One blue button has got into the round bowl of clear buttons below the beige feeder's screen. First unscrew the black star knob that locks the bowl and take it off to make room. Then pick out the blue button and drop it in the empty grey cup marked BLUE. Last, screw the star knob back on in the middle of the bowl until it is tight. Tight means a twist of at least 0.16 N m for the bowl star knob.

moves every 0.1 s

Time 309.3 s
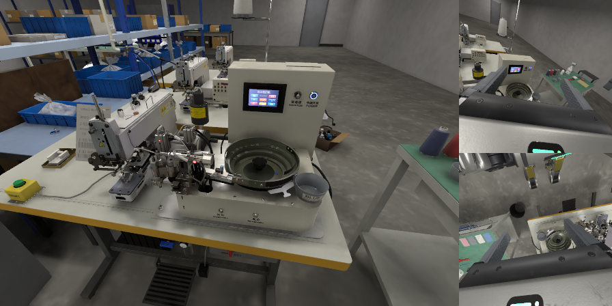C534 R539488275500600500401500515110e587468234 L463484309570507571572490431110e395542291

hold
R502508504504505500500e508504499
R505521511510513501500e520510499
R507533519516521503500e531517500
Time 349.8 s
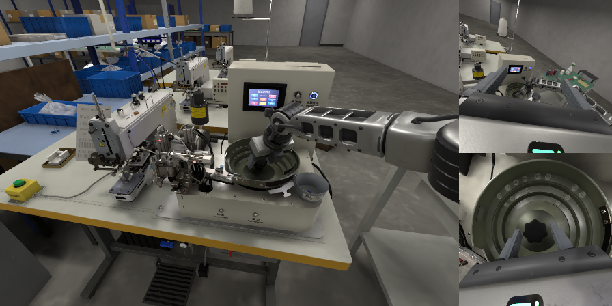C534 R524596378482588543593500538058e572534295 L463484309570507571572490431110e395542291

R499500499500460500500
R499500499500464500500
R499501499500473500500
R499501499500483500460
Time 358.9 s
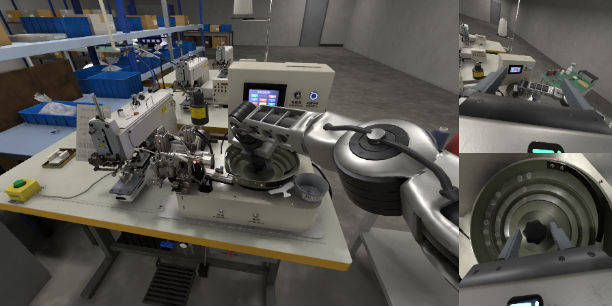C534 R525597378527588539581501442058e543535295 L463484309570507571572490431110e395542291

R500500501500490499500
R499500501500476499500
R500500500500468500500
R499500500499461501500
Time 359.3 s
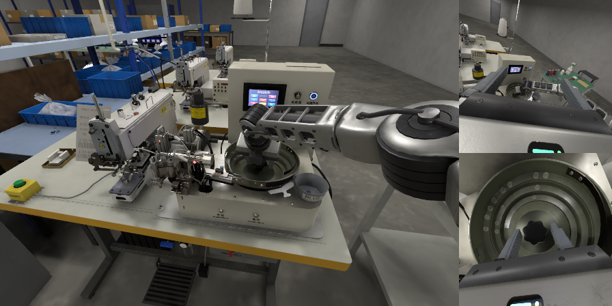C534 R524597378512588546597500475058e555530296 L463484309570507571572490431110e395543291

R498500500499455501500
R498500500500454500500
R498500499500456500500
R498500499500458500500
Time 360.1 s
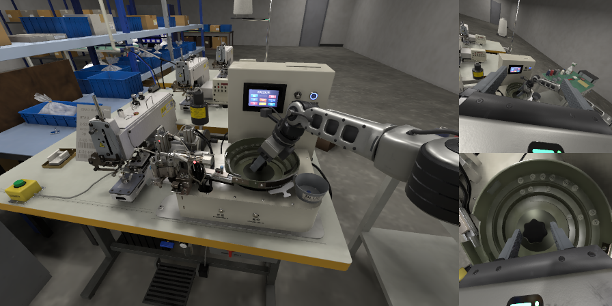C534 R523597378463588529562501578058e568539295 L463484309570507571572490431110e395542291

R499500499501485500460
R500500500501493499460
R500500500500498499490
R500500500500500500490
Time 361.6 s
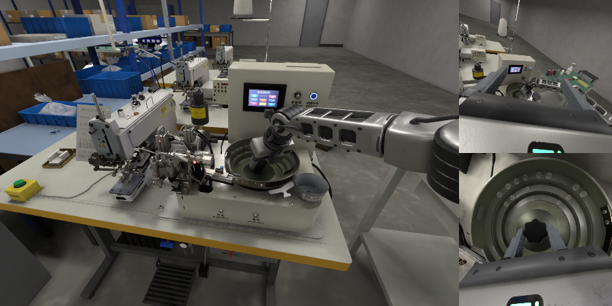C534 R524597378482588543592500539044e571533295 L463484309570507571572490431110e395543291

R501500501500545500500
R502500501500547500500
R502500501500549500500
R502500501500544500500
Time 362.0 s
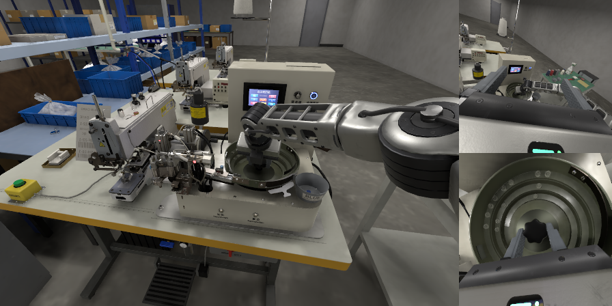C534 R524597378517589543593500463044e555529296 L463484309570507571572490431110e395542291

R502500501501532500500
R501500501501519500515
R501500501
R500500500500502500500
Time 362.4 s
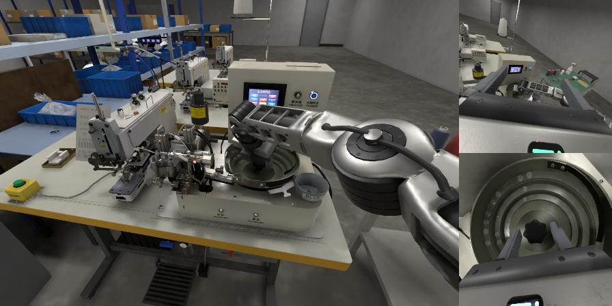C534 R524597378527588538581500442059e543534295 L463484309570507571572490431110e395542291

hold
R500501500500493500500
R499501500500480500500
R500499501500470500500
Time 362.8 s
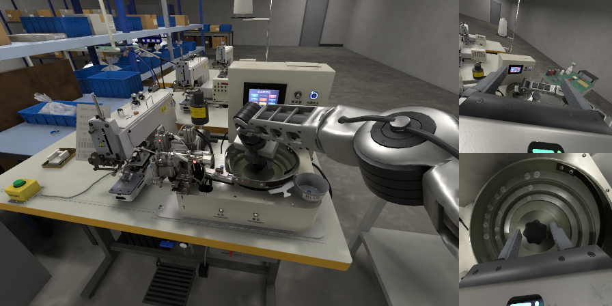C534 R524597378520588543591500458059e549531295 L463484309570507571572490431110e395542291

R499500500500464500500
R498500500500457500500
R498500500500453500500
R499500500499455500500
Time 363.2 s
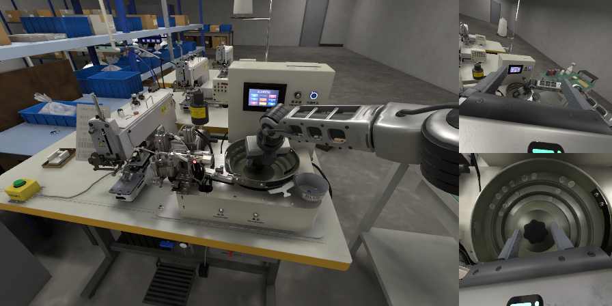C534 R524597378490588546598500522059e566529295 L463484309570507571572490431110e395542291

R499500500499458500500
R499500500500460500500
R499501499500460500500
R499501498500464500500
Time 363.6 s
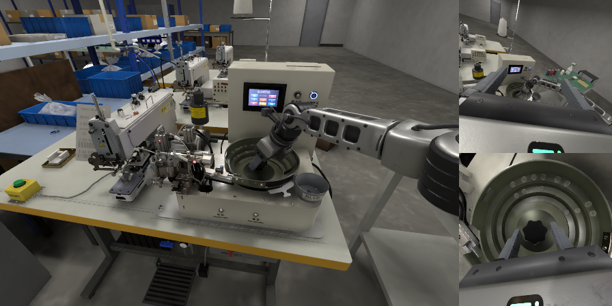C534 R523596378468589534574500568059e570537295 L463484309570507571572490431110e395542291

R499501499500472500500
R500500499501481500460
R499500499501491500460
R500500500500498500460
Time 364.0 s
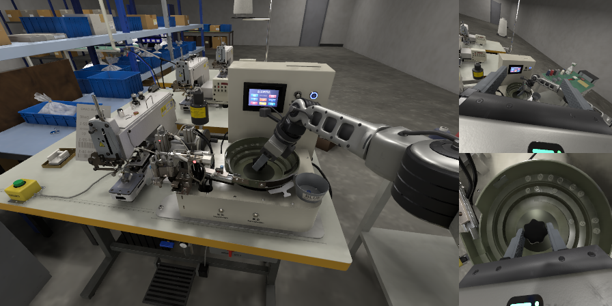C534 R523597378459588524551500586045e564540295 L463484309570507571572490431110e395542291

R500500500500500500490
R500500501500505499490
R500500501500519499490
R500500501500531500500
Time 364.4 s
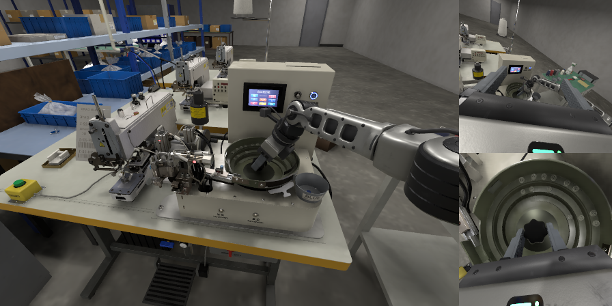C534 R523597378465588531566500575044e568539295 L463484309570507571572490431110e395542291

R501500501501536500500
R501500501501538500500
R501500501500540500500
R501500501500542500500
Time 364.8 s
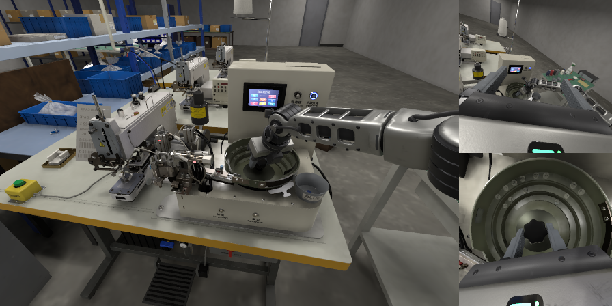C534 R524597378488588545596500527044e570531295 L463484309570507571572490431110e395542291

R501501501500544500500
R502501501500545500500
R502500501500541500500
R502500501500531500500
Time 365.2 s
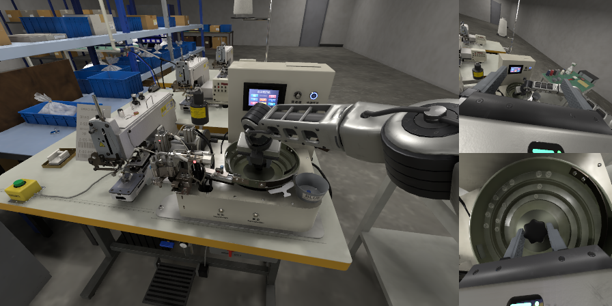C534 R524597378516588544594500467044e556529296 L463484309570507571572490431110e395542291

R501500501500519500500
R501500501500509500500
hold
hold
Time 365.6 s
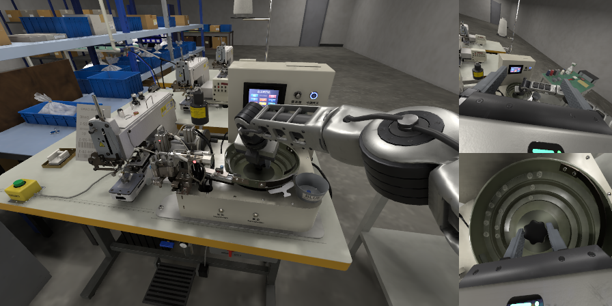C534 R524597378520588542590500457044e550531296 L463484309570507571572490431110e395542291

R500500500500502501526
hold
hold
hold
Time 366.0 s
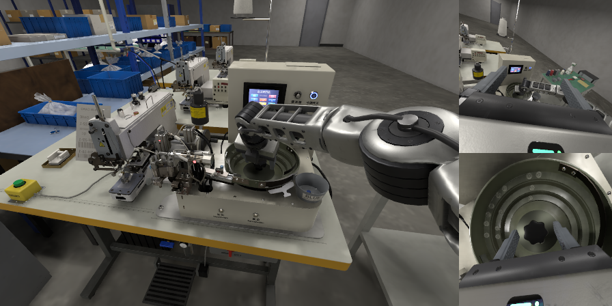C534 R524597379520588542590500456070e550531296 L463484309570507571572490431110e395542291

R499498498
R498492495
R496482493502498500500
R494472488504493502500
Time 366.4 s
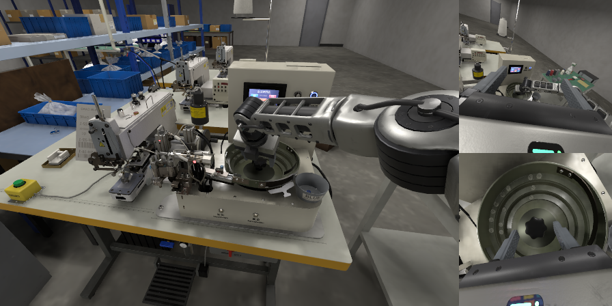C534 R523591376519588544591501458070e553527295 L463484309570507571572490431110e395542291

R492464484506487504500
R493459482508483505500
R496458480510482505500
R500458479512481504500e544465478
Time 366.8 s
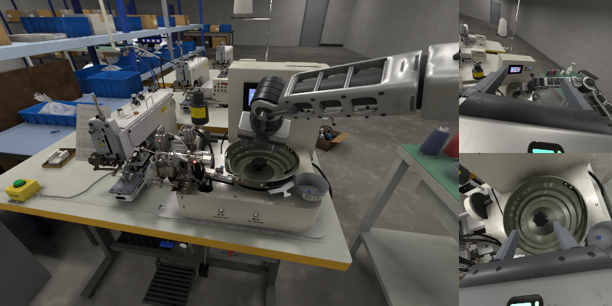C534 R521574368500581559598512483070e570511291 L463484309570507571572490431110e395542291

R502461480512482504500e540471477
R504469484510485503500
R504480489507490502500
R502491495504495501500
